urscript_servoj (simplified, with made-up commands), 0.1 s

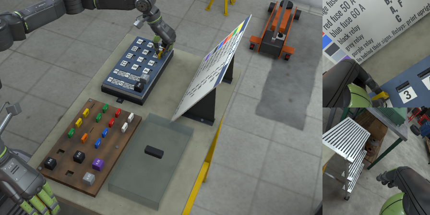R joints 114 36 -73 63 -104 94 -156, 597 -273 283, 0 0 -100, 100 0 0, 96, tips 15 -12 123, 21 106 124, 4 106 125, -13 107 122, -28 104 102. L joints 93 74 -80 66 86 -72 -3, 512 575 53, -12 0 -99, -99 -10 11, 0, tips 15 -34 124, 16 -53 126, 7 -45 64, -10 -42 56, -22 -42 51. Torso joints 246. Camera 1019 -614 1138, -26 63 -73, 89 45 7
right: servoj([1.9913, 0.6352, -1.2672, 1.0984, -1.8087, 1.6363, -2.7145])
right: rq_move(0)
right: set_thumb([0.015, -0.012, 0.123])
right: set_index([0.021, 0.106, 0.124])
right: set_middle([0.004, 0.106, 0.125])
right: set_ring([-0.013, 0.107, 0.122])
right: set_little([-0.028, 0.104, 0.102])
left: servoj([1.6297, 1.2836, -1.3948, 1.1448, 1.5012, -1.2573, -0.0459])
left: rq_move(255)
left: set_thumb([0.015, -0.034, 0.124])
left: set_index([0.016, -0.053, 0.126])
left: set_middle([0.007, -0.045, 0.064])
left: set_ring([-0.010, -0.042, 0.056])
left: set_little([-0.022, -0.042, 0.051])
set_torso([0.246])

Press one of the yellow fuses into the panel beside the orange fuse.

right: servoj([1.9914, 0.6336, -1.2676, 1.0972, -1.8090, 1.6365, -2.7144])
left: servoj([1.6261, 1.2847, -1.3965, 1.1451, 1.5022, -1.2542, -0.0463])
left: rq_move(254)
left: set_thumb([0.016, -0.044, 0.121])
left: set_index([0.018, -0.041, 0.121])
left: set_middle([0.007, -0.045, 0.063])
left: set_little([-0.021, -0.041, 0.052])
